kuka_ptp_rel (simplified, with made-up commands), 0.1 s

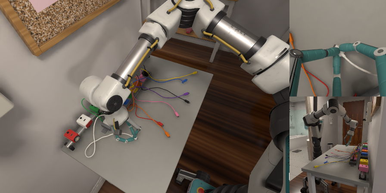R joints 115 18 -116 105 121 -76 61, 475 -14 50, -30 -8 -95, 92 23 -31, 3, tips 0 -2 198, 11 3 199, -10 3 199. Torso joints 276. Base. Camera 277 201 681, 32 -53 -79, -88 -47 -4

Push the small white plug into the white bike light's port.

PTP_REL {A1 1.29, A2 0.85, A3 -1.05, A4 2.63, A5 -3.44, A6 2.66, A7 3.45}
GRIP(0.4)
